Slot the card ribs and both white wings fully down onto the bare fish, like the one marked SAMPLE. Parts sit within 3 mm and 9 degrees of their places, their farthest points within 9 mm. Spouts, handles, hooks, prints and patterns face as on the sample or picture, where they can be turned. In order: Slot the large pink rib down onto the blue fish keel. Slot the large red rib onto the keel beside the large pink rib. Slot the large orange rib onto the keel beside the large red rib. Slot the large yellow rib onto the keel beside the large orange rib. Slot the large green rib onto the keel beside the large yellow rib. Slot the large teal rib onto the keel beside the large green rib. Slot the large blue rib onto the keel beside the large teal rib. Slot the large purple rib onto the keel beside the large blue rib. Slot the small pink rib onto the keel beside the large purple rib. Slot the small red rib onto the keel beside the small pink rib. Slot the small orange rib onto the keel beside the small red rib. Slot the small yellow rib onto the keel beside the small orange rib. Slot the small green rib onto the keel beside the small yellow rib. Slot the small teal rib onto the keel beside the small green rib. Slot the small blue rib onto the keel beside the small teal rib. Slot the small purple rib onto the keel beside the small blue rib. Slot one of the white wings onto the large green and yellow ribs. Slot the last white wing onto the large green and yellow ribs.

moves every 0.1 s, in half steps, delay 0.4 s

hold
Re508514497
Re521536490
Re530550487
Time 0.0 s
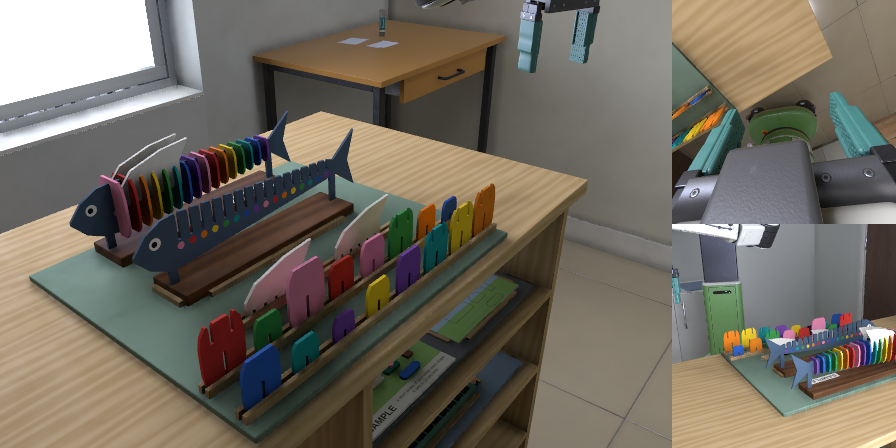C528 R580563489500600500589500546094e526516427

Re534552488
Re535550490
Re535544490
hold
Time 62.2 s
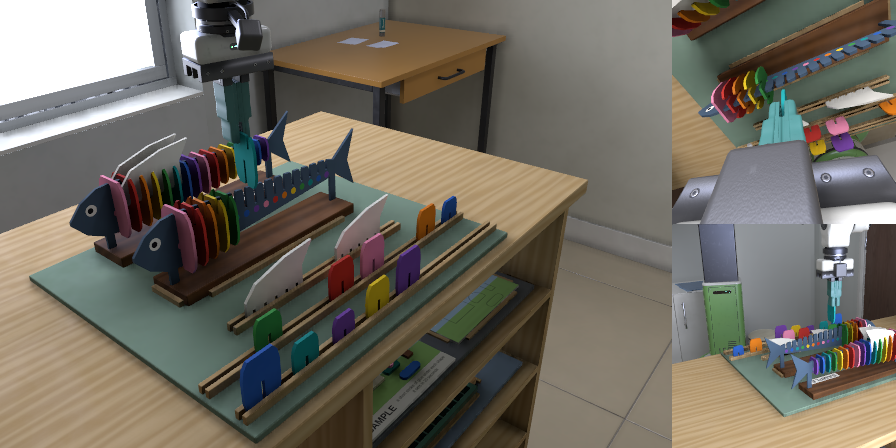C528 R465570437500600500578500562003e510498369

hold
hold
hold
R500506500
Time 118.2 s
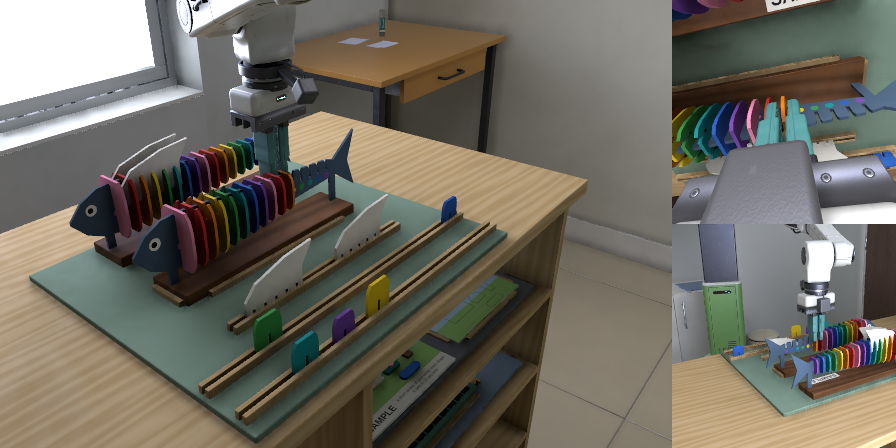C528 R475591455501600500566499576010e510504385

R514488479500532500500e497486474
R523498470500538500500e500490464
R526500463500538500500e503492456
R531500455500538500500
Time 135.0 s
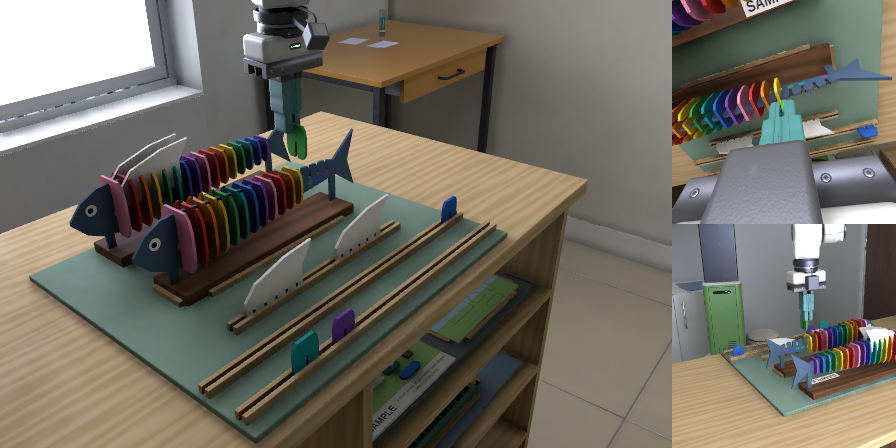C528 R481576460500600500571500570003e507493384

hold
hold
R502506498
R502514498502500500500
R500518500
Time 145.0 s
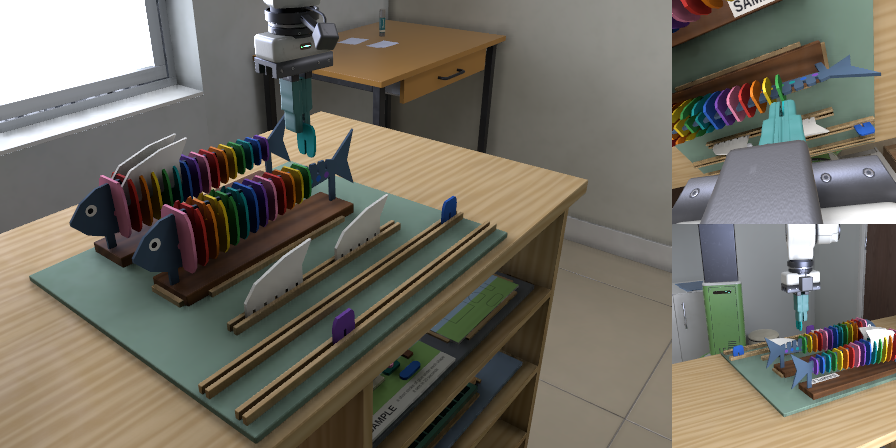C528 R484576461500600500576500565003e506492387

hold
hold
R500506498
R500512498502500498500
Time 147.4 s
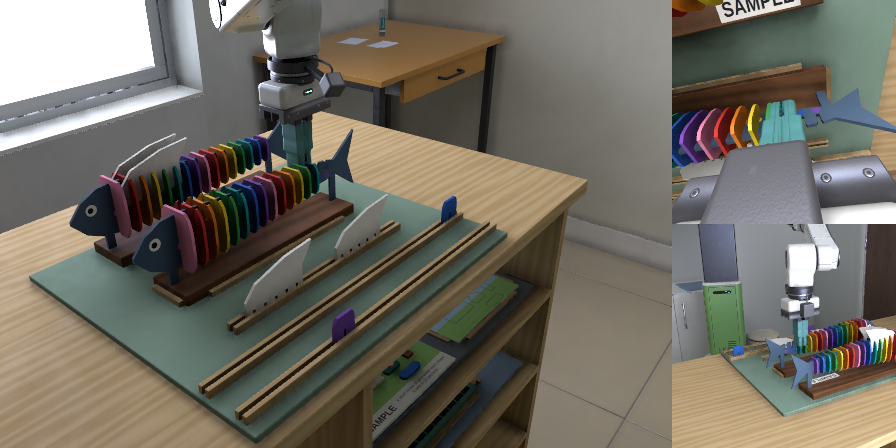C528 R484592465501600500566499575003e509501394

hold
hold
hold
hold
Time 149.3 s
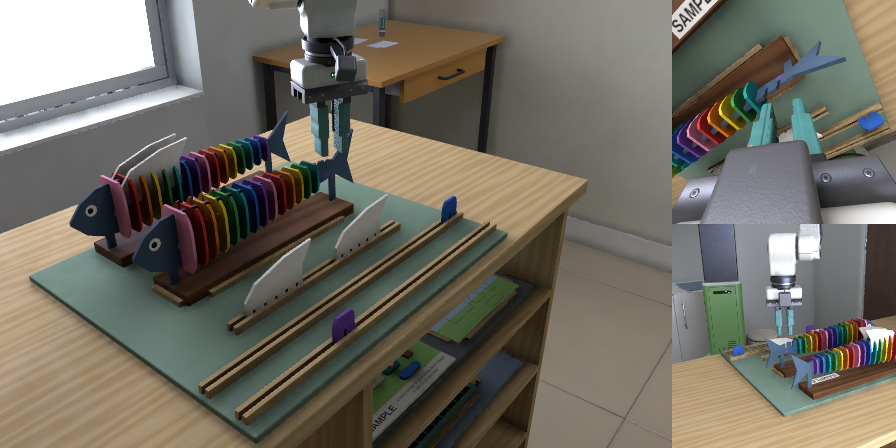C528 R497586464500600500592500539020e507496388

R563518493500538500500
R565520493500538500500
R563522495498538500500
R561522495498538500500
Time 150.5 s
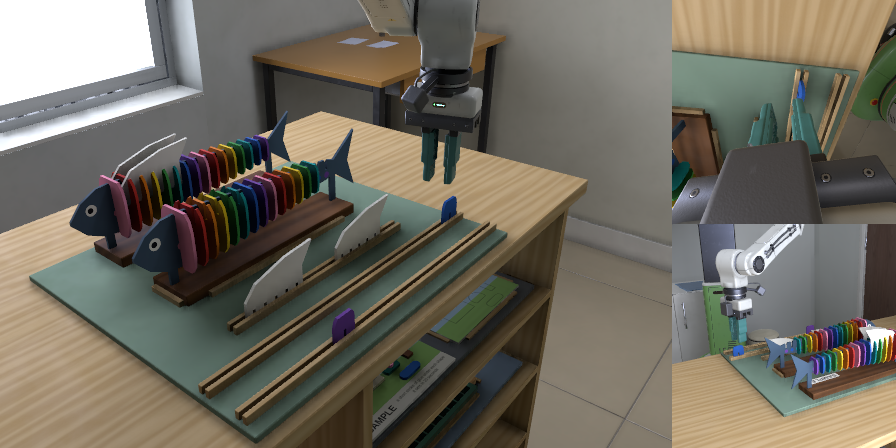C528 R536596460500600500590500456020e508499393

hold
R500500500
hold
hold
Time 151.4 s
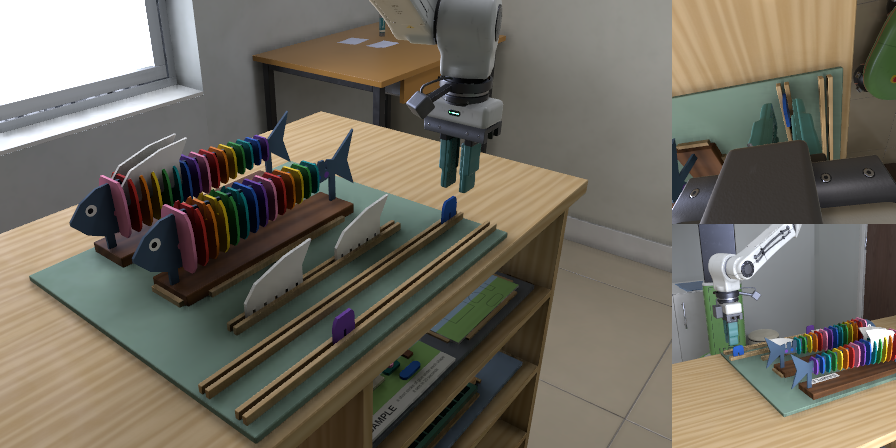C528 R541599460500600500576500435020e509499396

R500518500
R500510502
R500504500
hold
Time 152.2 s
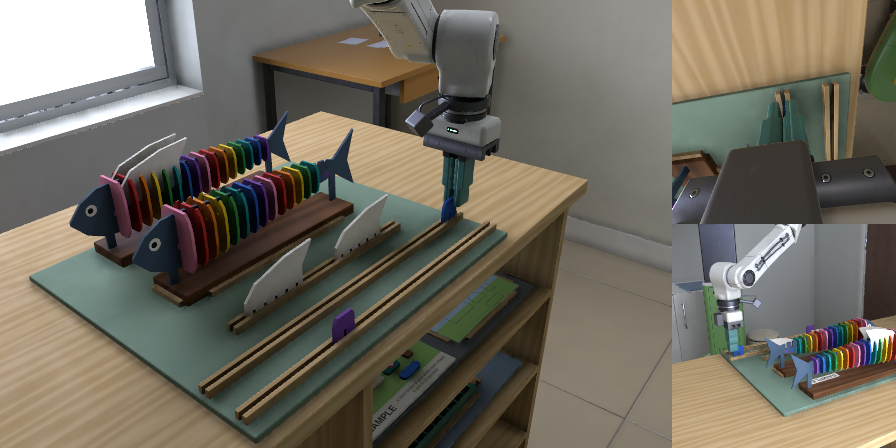C528 R541605460500600500576500435004e510503397

R500484500
R500466500
R498444500500492500500e487462495
R492428501500484500500
R484416502500474498500
R475416503498466498500
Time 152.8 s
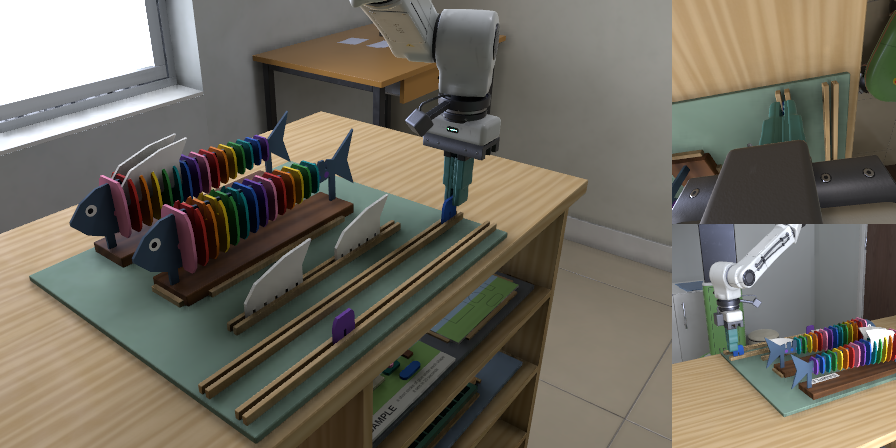C528 R541604460500600500576500435003e510502396

R467426505498464500500
R461440506500464500500
R455464507500462500500e496480485
R449486509500462500500
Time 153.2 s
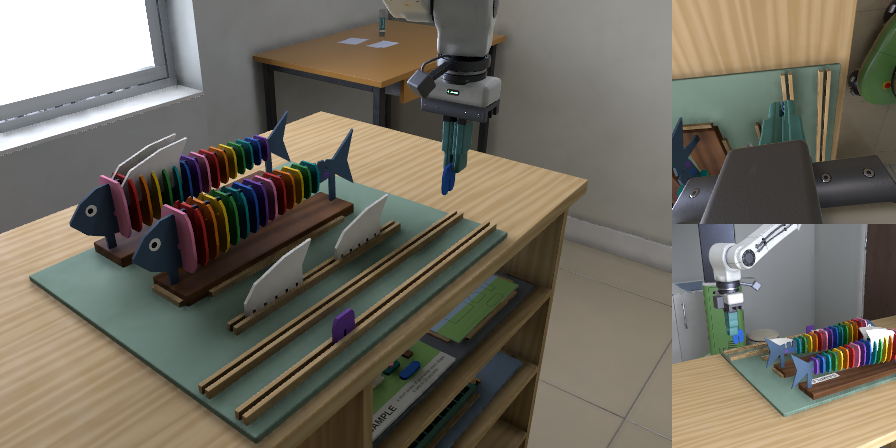C528 R539589460500600500583500444003e507493393

R445500510500462500500
R443504510500462500500
R443506510500464500500
R441504510500464502500
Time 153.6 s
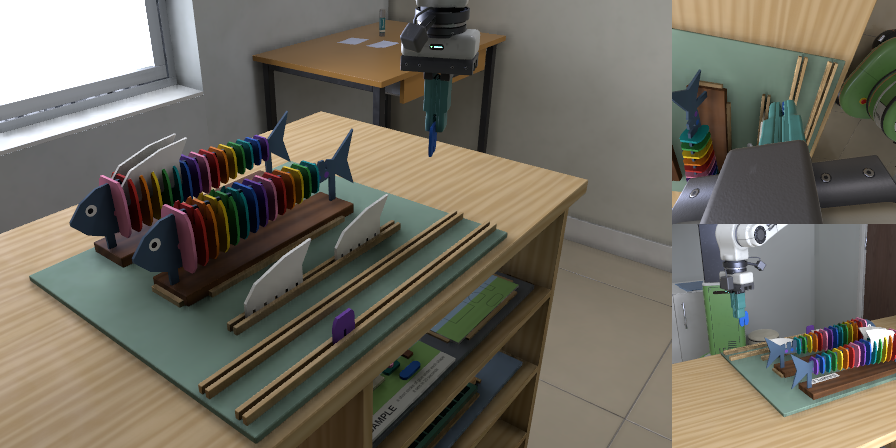C528 R531576461500600500595500469003e505487389

R439504509500462502500
R441506508500462500500e501506506
R443506508500464500500e501504508
R443504510502464502500e501504508
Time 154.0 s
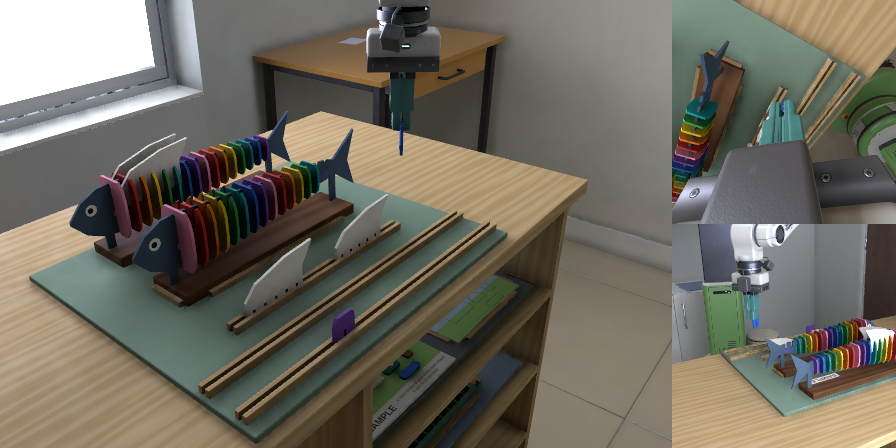C528 R519577463501600500600499497003e506489387

R445504510502462500500
R447502508500462500500
R451502509500462500500
R457504507500464502500
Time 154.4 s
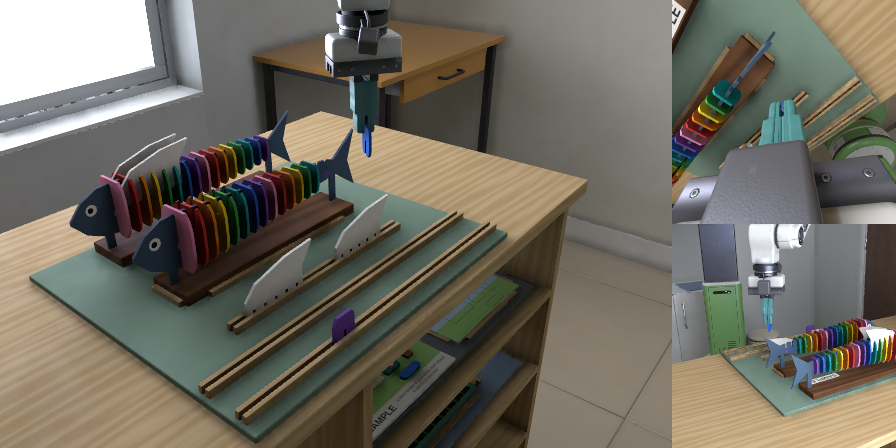C528 R506578465501600499597500525003e506490388

R463504504500464502500
R469500505500464500500
R479500504500468500500e499496512
R490500503500476500500e499496508
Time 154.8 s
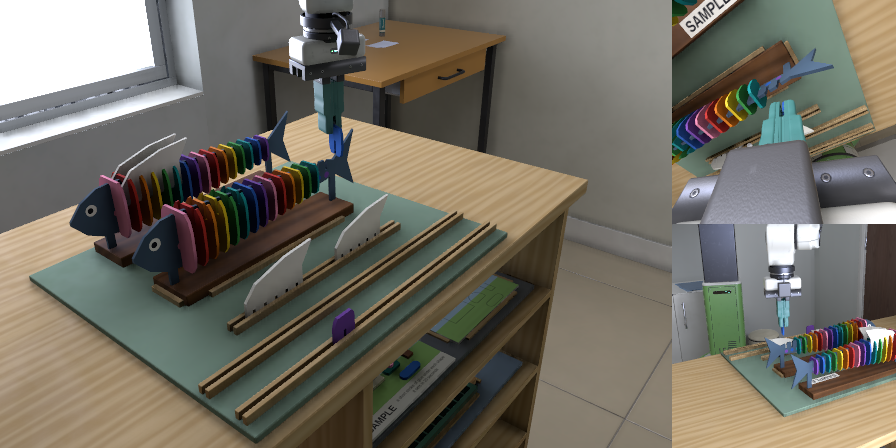C528 R494579467501600500586499551003e506492390

R494500501500488502500
hold
R500500498500500500500
R502498498
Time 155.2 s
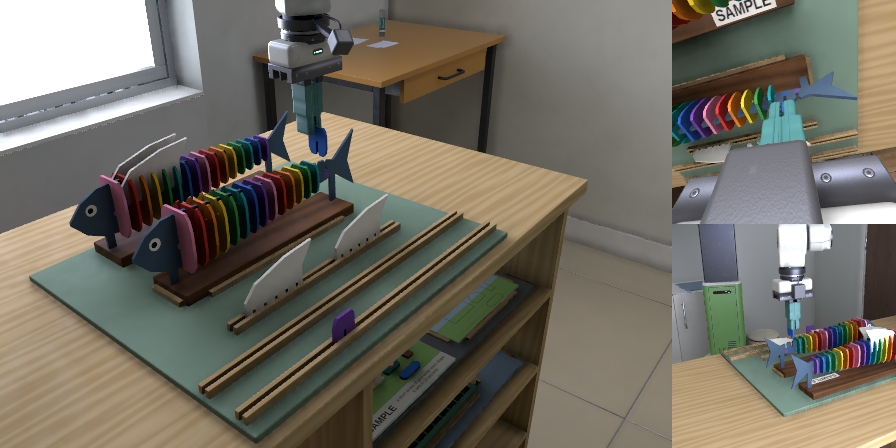C528 R488580468501600500569500572003e507493393

hold
hold
hold
R500506500
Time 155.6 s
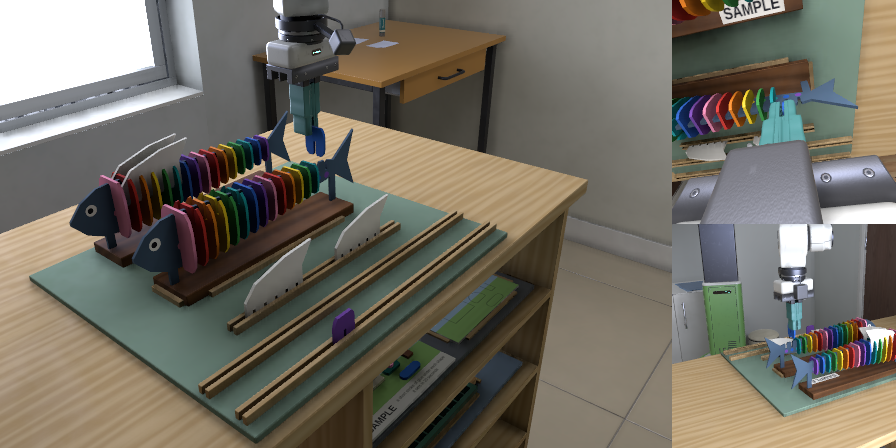C528 R487580468500600500565500576003e507493393

R500514500
R502520500
R502522500
R500524500
R500526500
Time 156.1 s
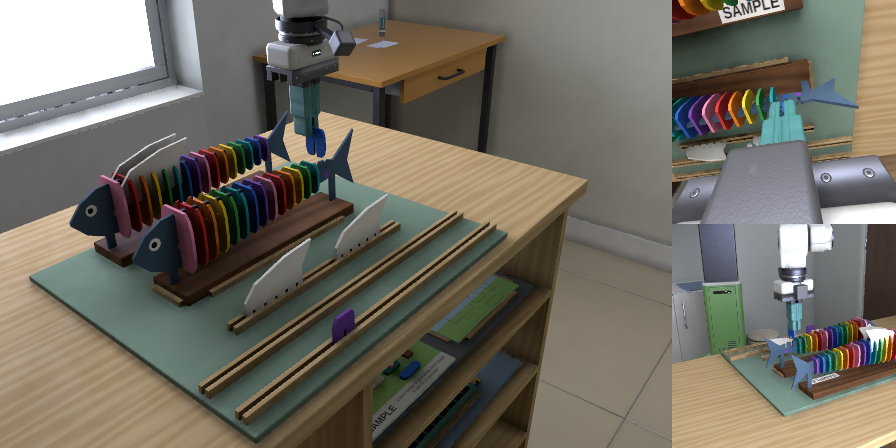C528 R487581468500600500565500576003e507493393

R500528498
R500530498
R500528500
R502526500
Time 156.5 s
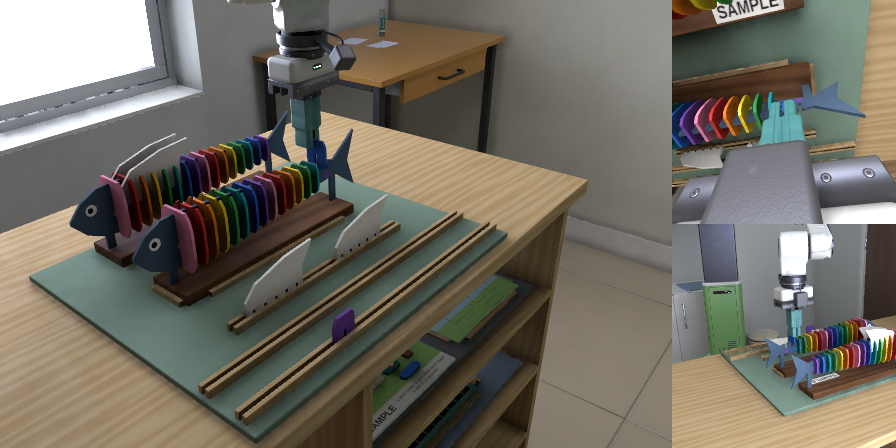C528 R487585468501600500565500576003e508496394

R500522500
R500516500
hold
R500508500
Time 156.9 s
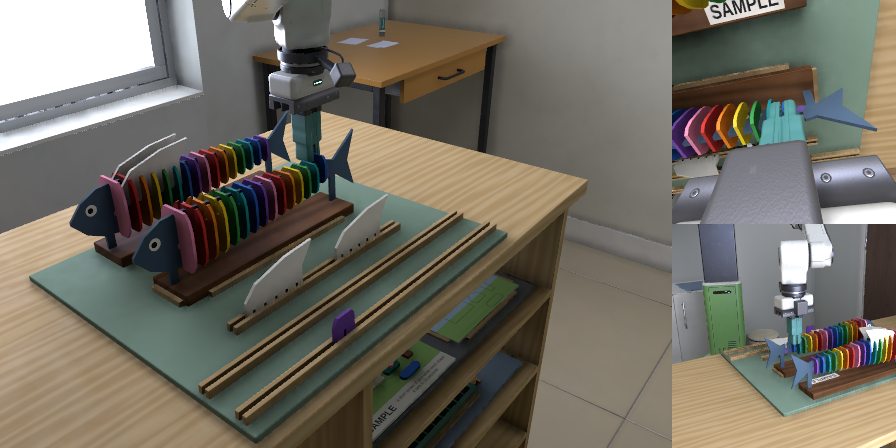C528 R487591468500600500565500576003e509500395

hold
hold
R500508500502500500500
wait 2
R502504500
R502500500500500500510
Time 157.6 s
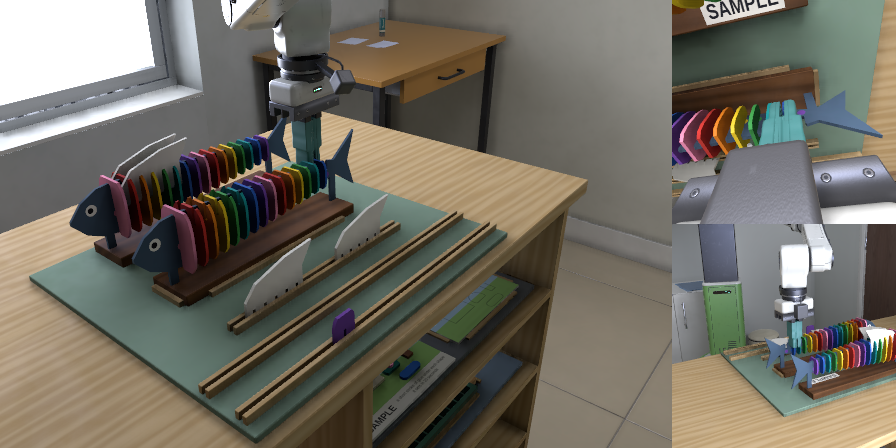C528 R487593468501600499565500576003e510501396

R502500500500500500507
hold
hold
hold
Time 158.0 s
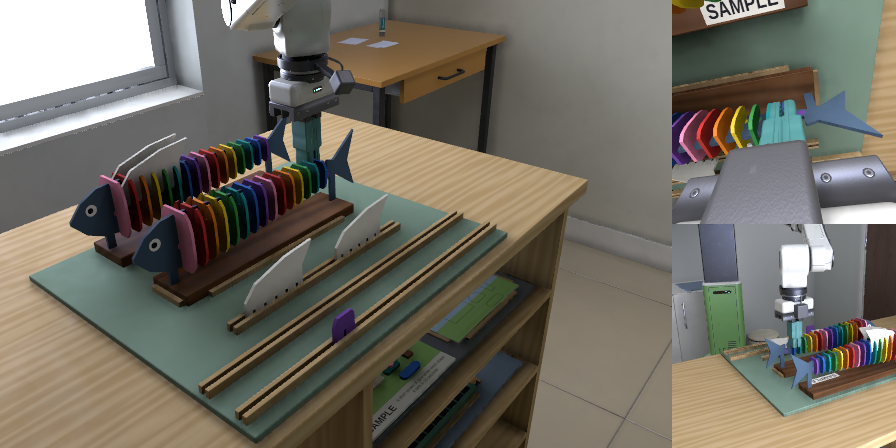C528 R487592468501600500565500576003e510502396

hold
R500498500
hold
hold
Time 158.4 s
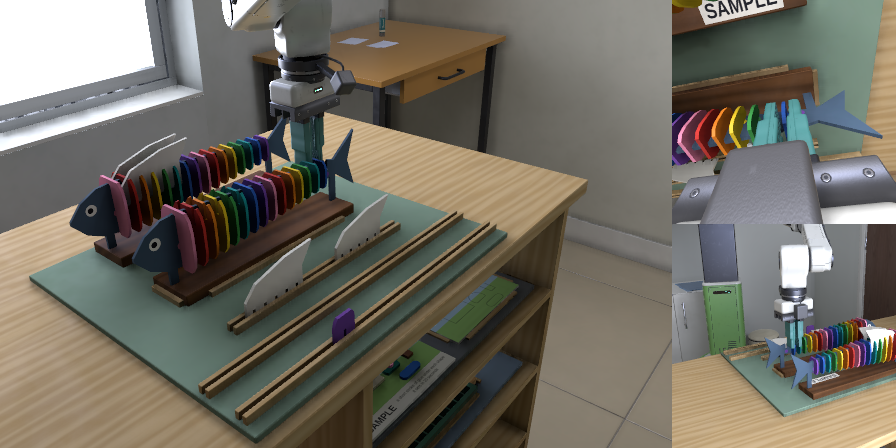C528 R487593468501600500565500576010e510502396

R500486500e494486497
R500470500500502500500e490476495
R500460500500506500500
R500462500500514500510
R500474498500524500500
R501488494500532500500
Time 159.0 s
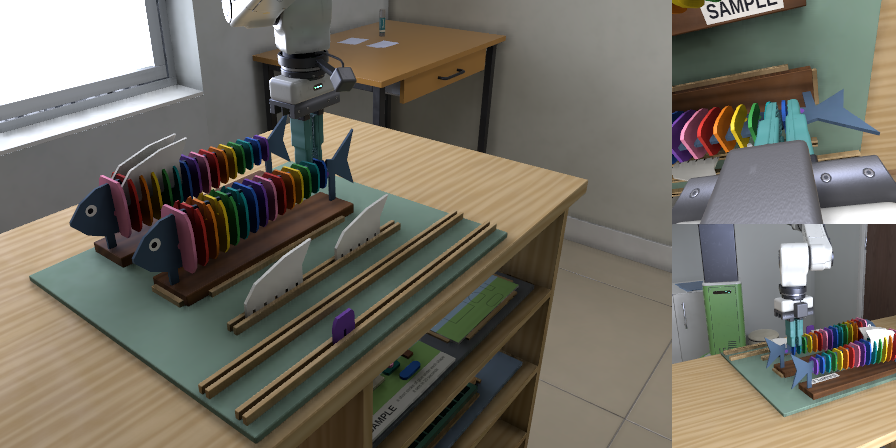C528 R487591468501600500566500576010e509501396

R504498482500536500500
R505500468500538500500
R509500453500538500500e497490453
R513500437500538500500e497486439
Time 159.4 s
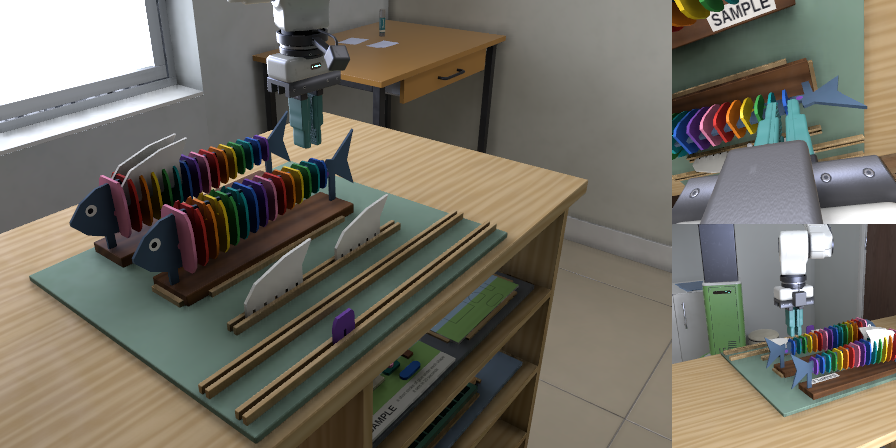C528 R487584468501600500575500566010e508496394

R514502425500538500500e500486430
R515502417500538500500
R517506415500538500500
R517512413500538500500
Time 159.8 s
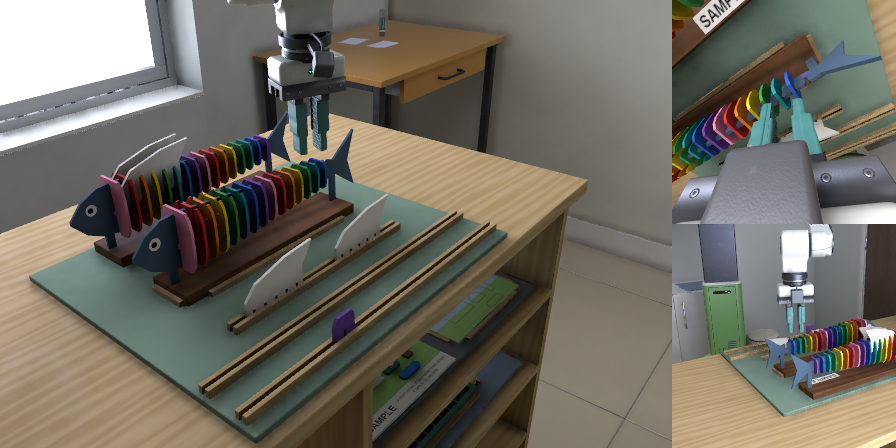C528 R488584462500600500589500545020e507495387

R515518413500538500500e516492425
R516522411500536500500e518490429
R518524411498536500500
R518526411498538500500
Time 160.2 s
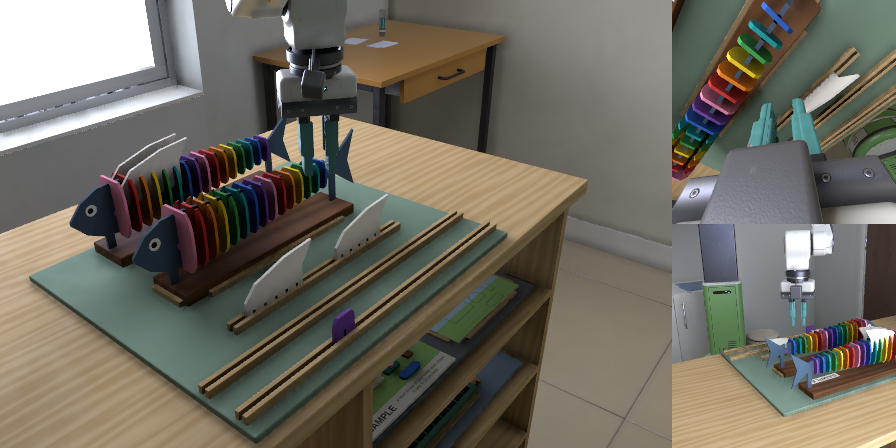C528 R492585442500600500599500514020e508493371

R517528413500538498500
R515528413500538498500
R515526415500538500500e528490445
R515522421500538500500
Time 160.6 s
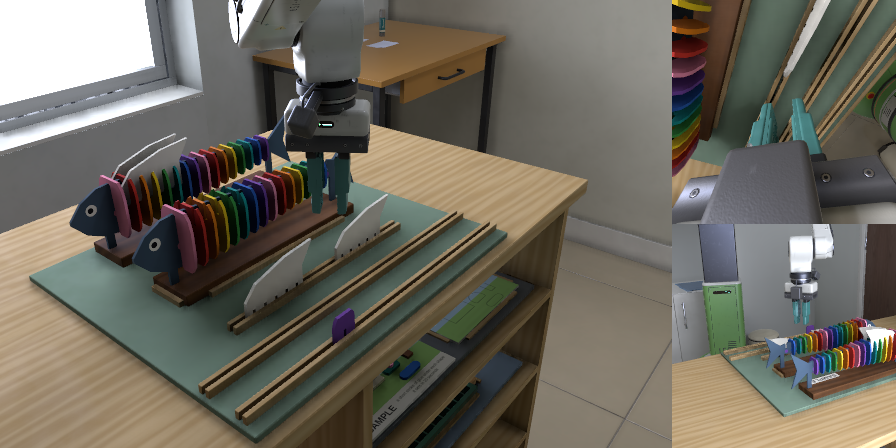C528 R496590423500600500599500486020e512491355

R513518431500536500500
R510516443500536500500
R508512459500532500500
R505508474500524500500
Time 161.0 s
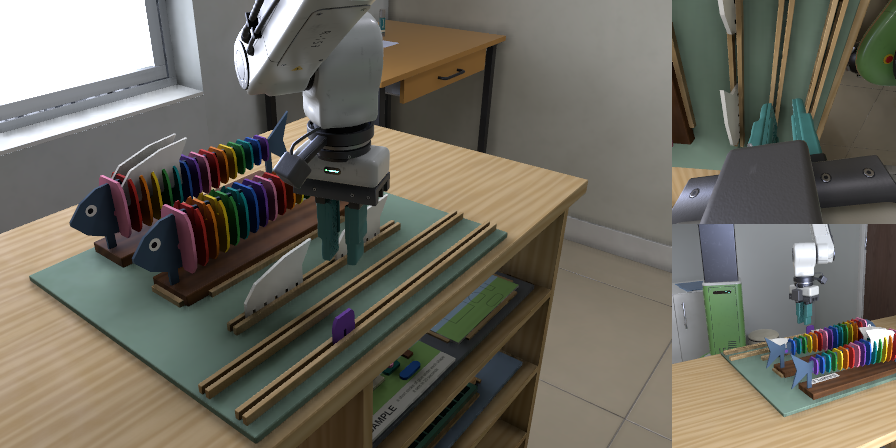C528 R499596404500600500591500458020e519490341

R501502488500512500500
R500500496
hold
hold
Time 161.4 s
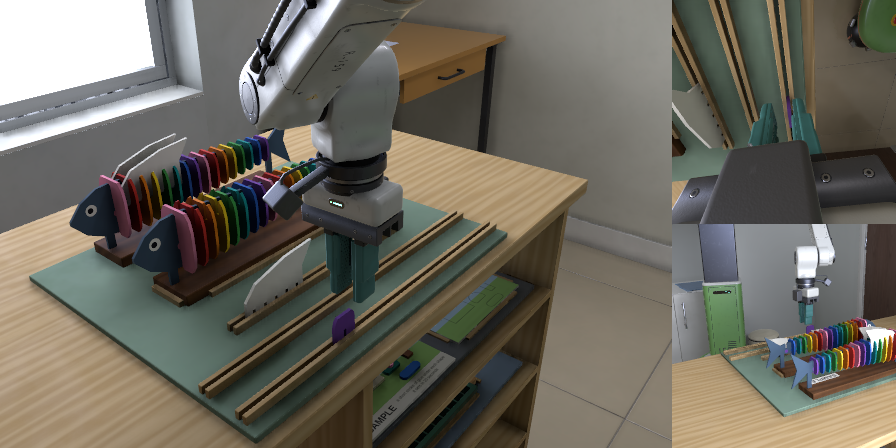C528 R501599393500600500578500437020e523489333

hold
R500508500
R500518500e506524501
R500524500e510534499
R500524500500500500480e512534499
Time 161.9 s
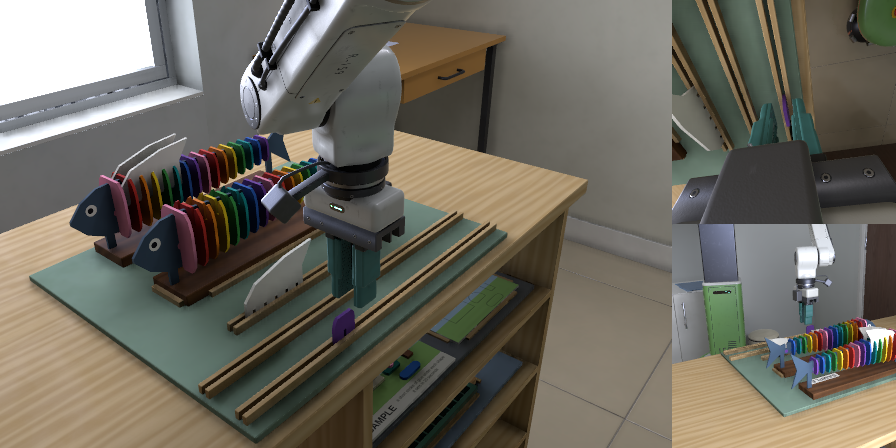C528 R502600392500600500576500435020e524488332

R500518500e508522501
R500512500e502512504
Re500504502
hold
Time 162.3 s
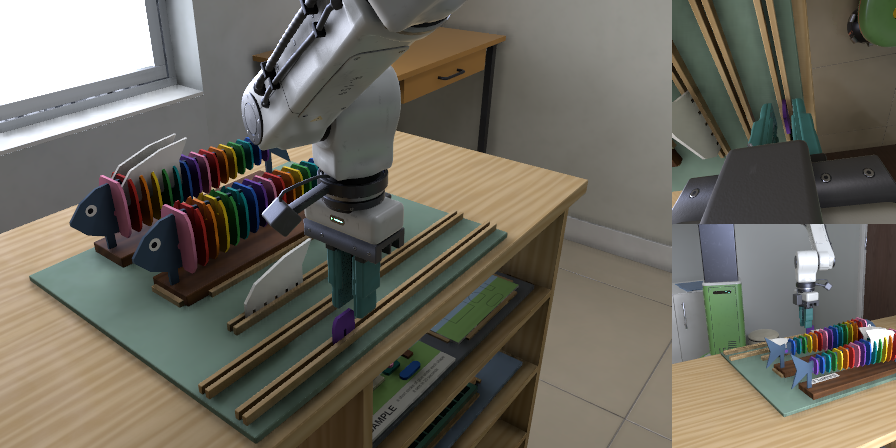C528 R502603392500600500576500435020e525492332

hold
hold
hold
R502484500
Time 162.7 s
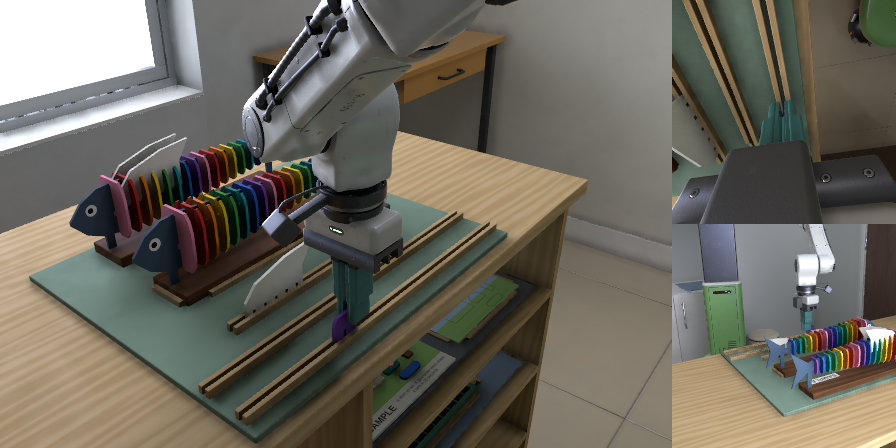C528 R501606392500600500576500435004e526496333

R502466502
R499444506500492500500
R497426512500484500500
R497416526500474500500
R496416540500466500500
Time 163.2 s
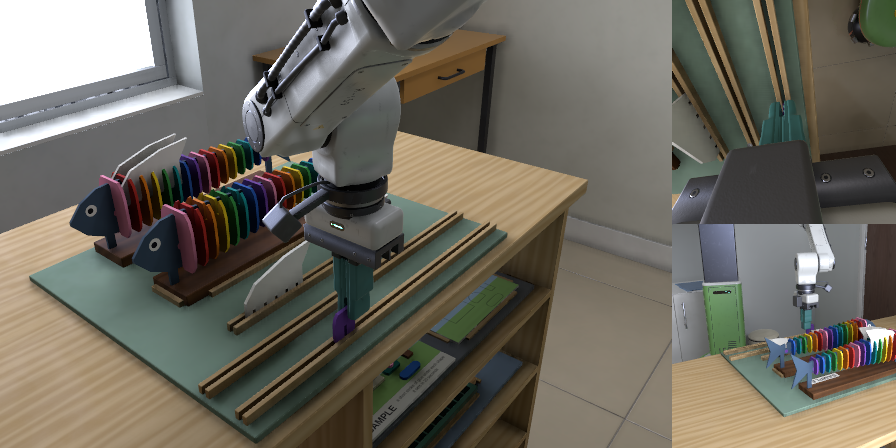C528 R501604392500600500576500435003e526495332

R492424551500464500500
R491438561500462500500e470476535
R490462571500462500500
R490484577500462500500
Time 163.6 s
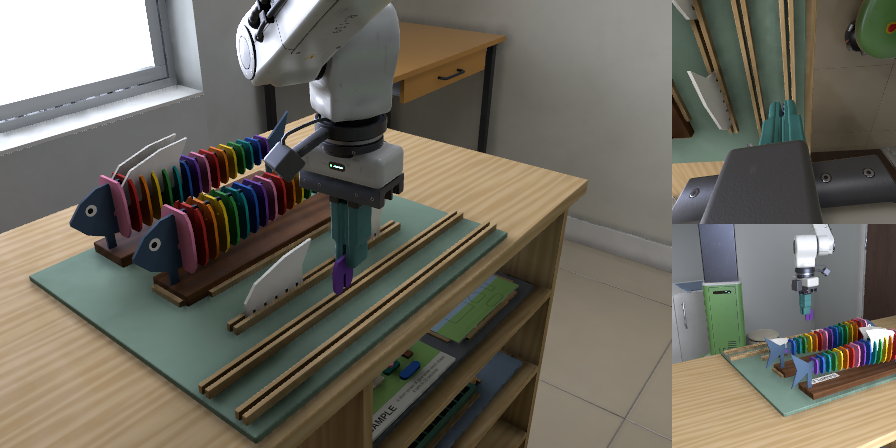C528 R501588397500600500585500447003e525486330

R487496579500464500500
R489500579500464500500
R489500579500462500500e470516569
R489500579500462500500e472512571
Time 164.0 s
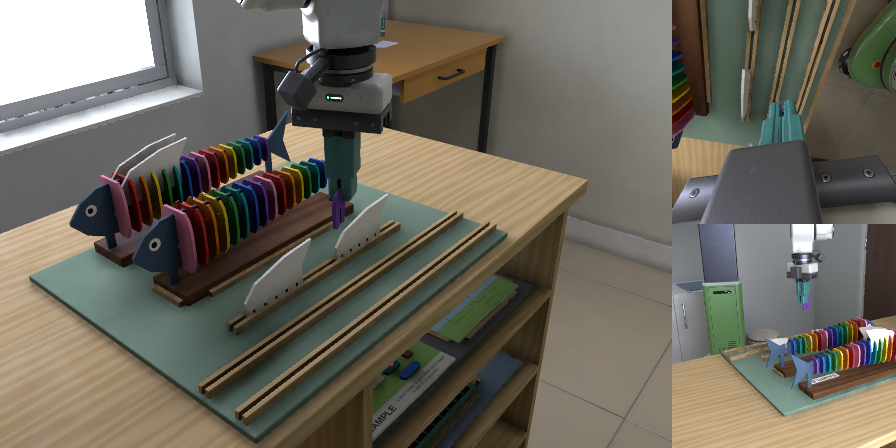C528 R499576411500600500596500473003e519482337

R487498581502462500500
R489500579502464500500
R489500579500464502500
R489500579500462502500
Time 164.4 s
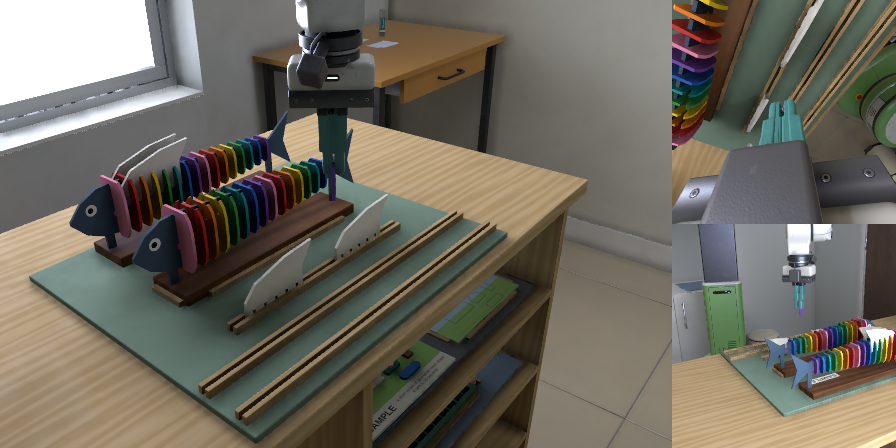C528 R496576428500600500600500501003e513486351

R489500579500462500500e488508577
R487498579502464500500
R488498573502464500500
R491500567500462500500
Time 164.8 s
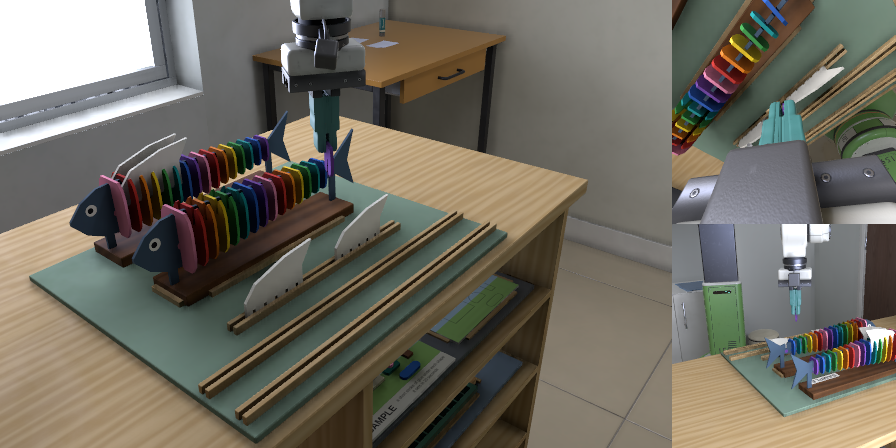C528 R494576445500600500596500528003e508490367

R494508558500462500500
R495516548500464502500
R495520532500470502500
R496518520502478500500
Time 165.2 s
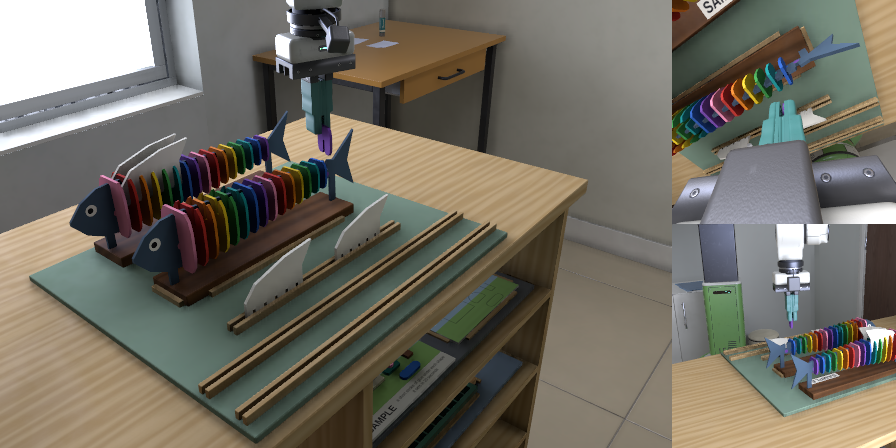C528 R491576462500600500584500554003e506492383

R497510510502488500500
hold
R502500500
R502500498500500500500
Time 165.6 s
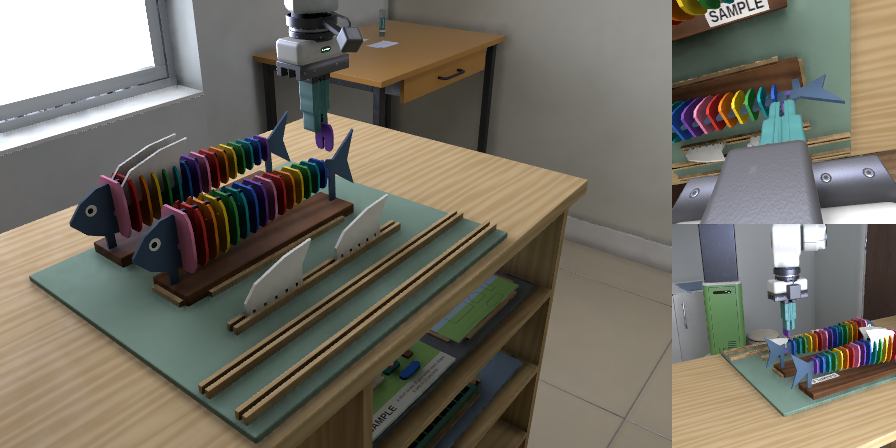C528 R490580471500600500568500573003e507496394

hold
hold
R500506500
R500512500e502500504
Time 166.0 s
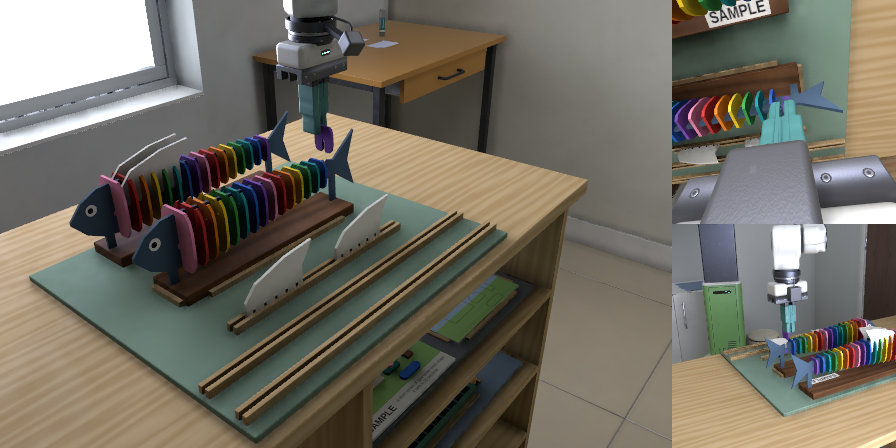C528 R490581472500600500566500575003e508497395

R500518498
R500520500
R502524500
R500524500
R500526498
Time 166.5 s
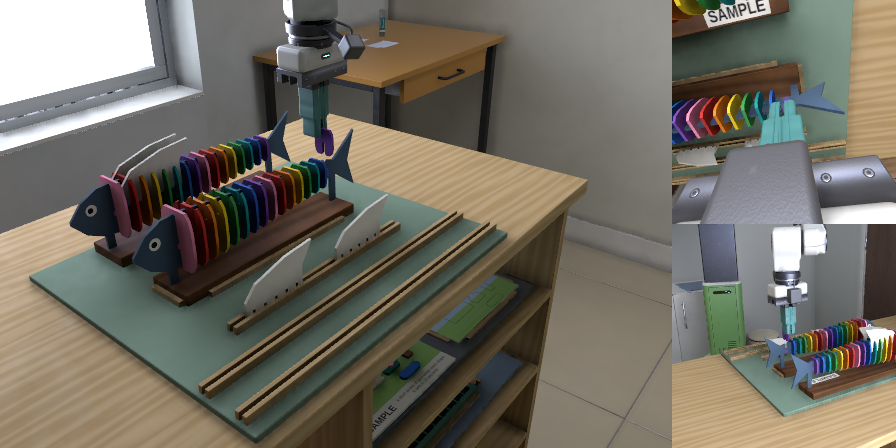C528 R490582472500600500566500575003e508497395

R500526498
R500526498
R500526498
R500522500
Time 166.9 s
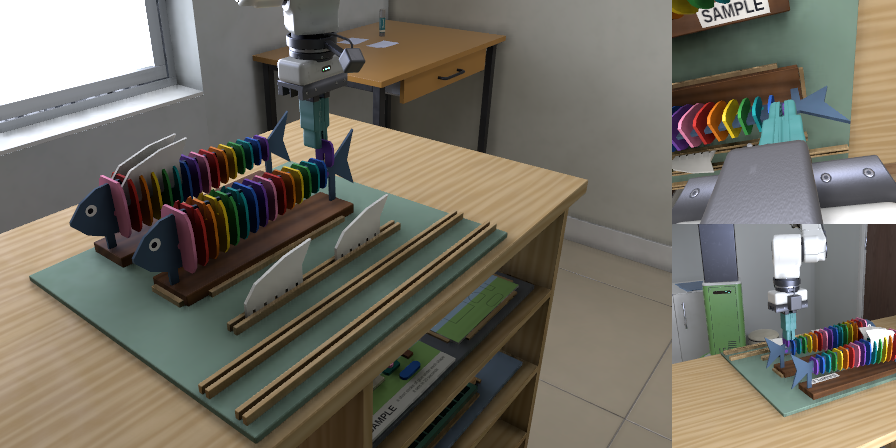C528 R490587472500600500566500575003e509500396

R500516500
R500510498
hold
hold
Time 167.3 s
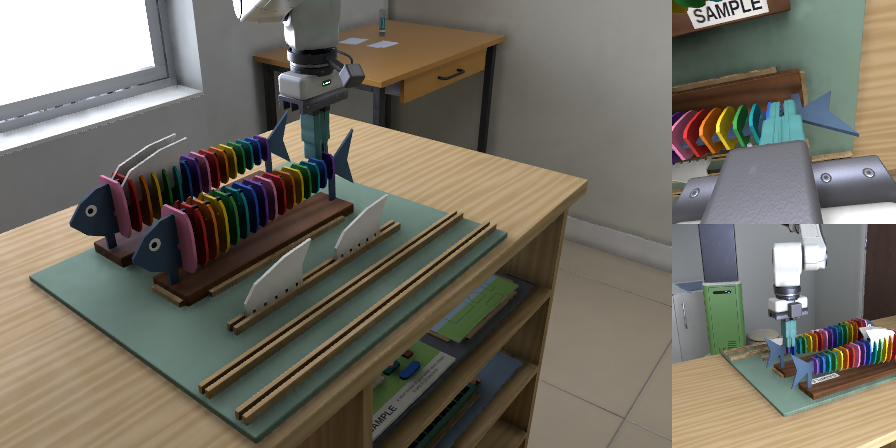C528 R490592472500600500566500575003e510503397

hold
hold
R502504500
R502500500500500502510
R502500500500500502507
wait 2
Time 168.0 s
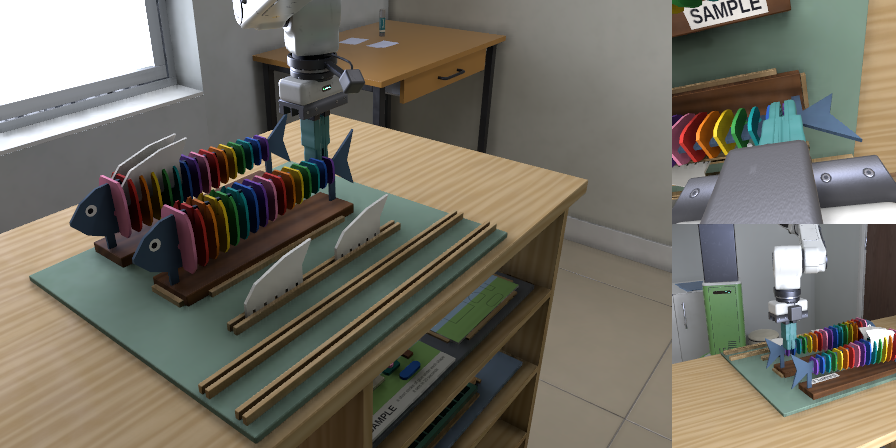C528 R490593472500600500566500575003e511504398

hold
hold
hold
hold
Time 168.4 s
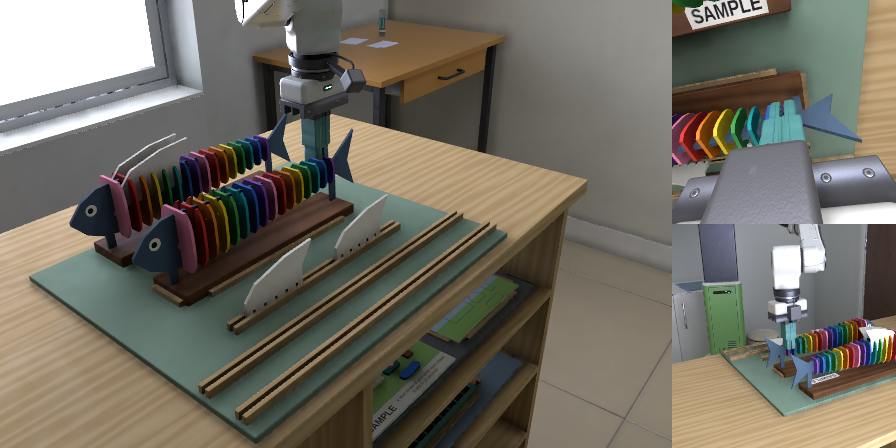C528 R490593472499600500566500575004e511504398

R500498500
hold
hold
hold
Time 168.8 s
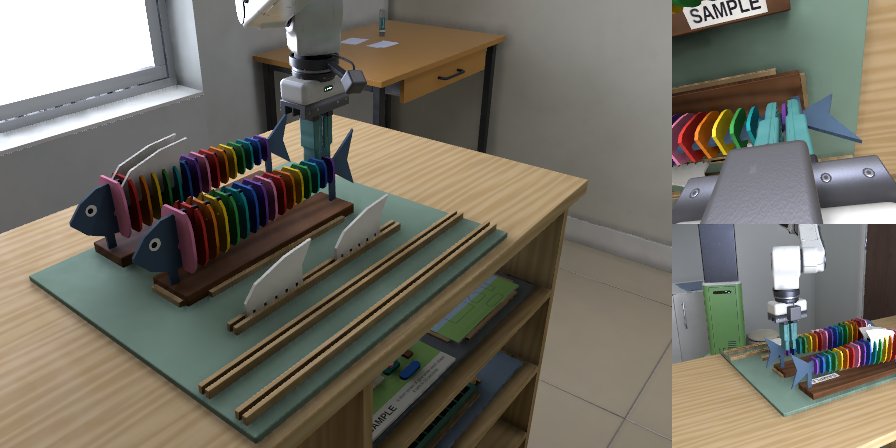C528 R490593472499600500566500575010e511504398

hold
R500486500
R500472500e490478497
R500462500500506500500
R500460500500514498510
R500472500500524498500
R500488498500532500500
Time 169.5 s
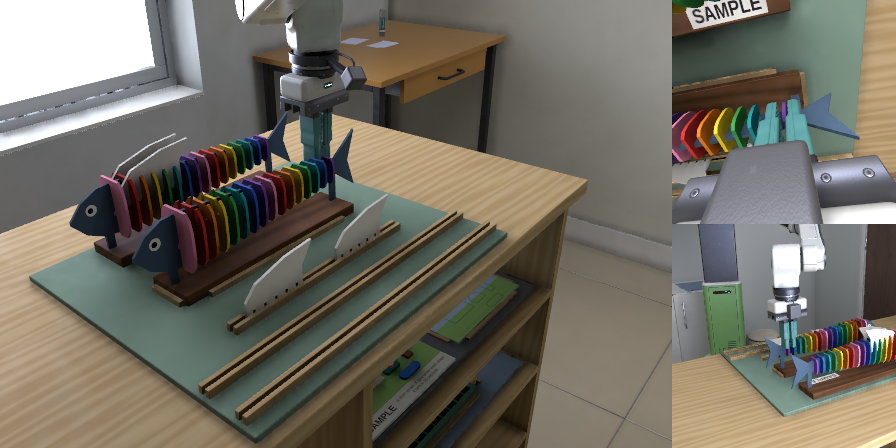C528 R490591472499600500566500576010e510503397

R501498494500538500500
R499500488500538500500
R497500475500538500500
R492500461500538500500e496492465
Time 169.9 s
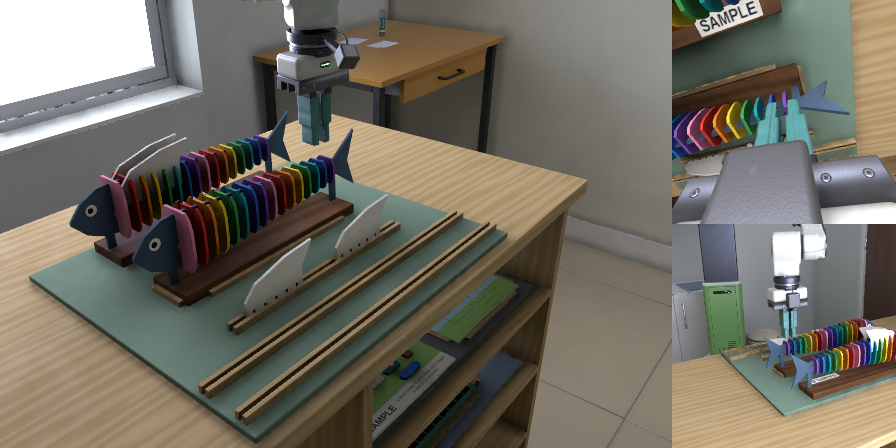C528 R490584472500600500575500566010e508498396

R490500445500538500500e495488453
R489500436500538500500
R488498428500536500500
R486498422498536500500
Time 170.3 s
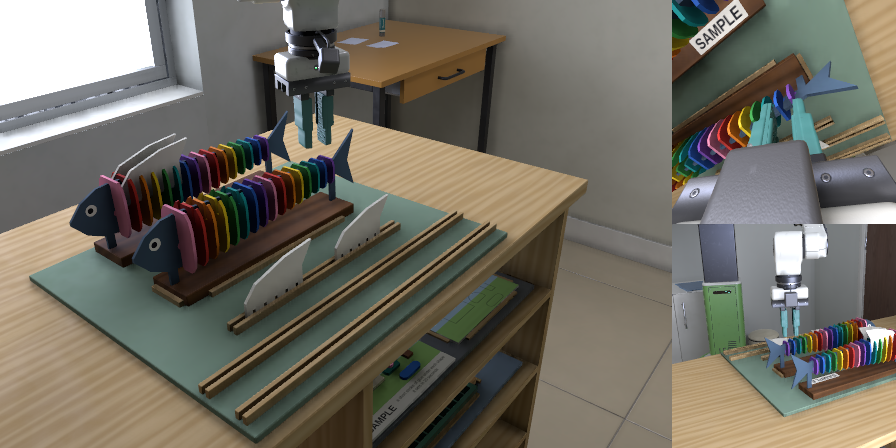C528 R489585468500600500591500542020e508498393

R485500420498538500500
R485500420500538500500e508486430
R487500418500538500500e509484433
R487500418500538500500e511486437
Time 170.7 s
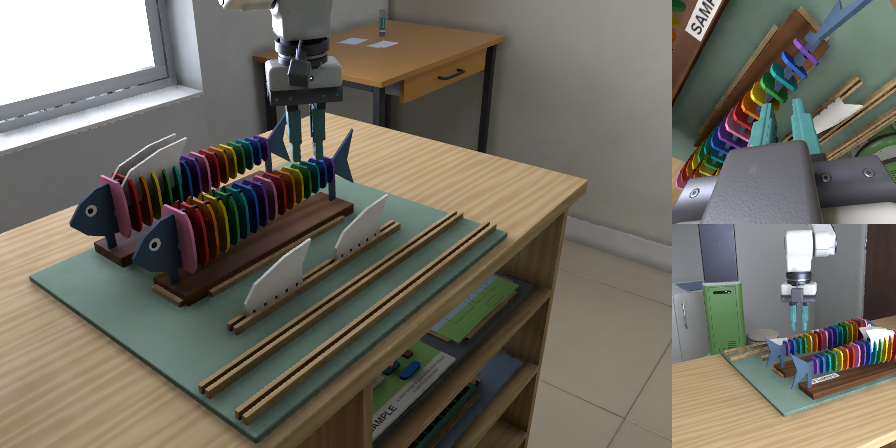C528 R487584453500600500599500515020e508496381

R487500420500538500500
R486500422500538500500
R486506424498538500500
R488518428498538500500
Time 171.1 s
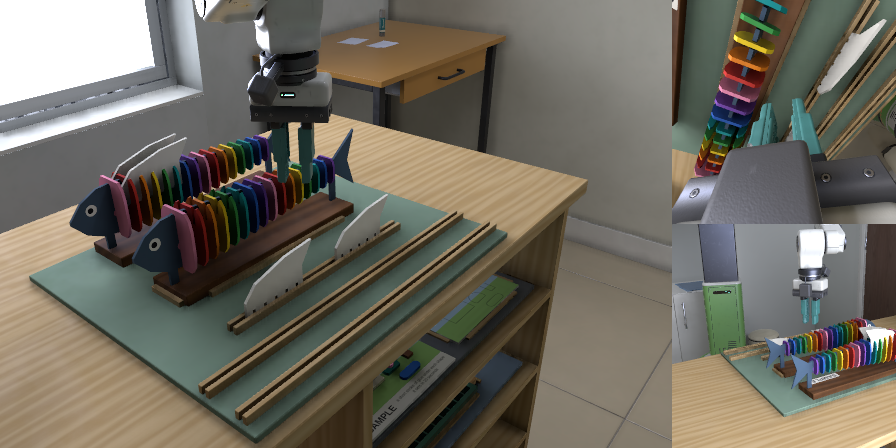C528 R484584436499600500599501486020e509493366

R489532438500536500500
R491540449500536498500
R494536465500532500500
R496526479500524500500
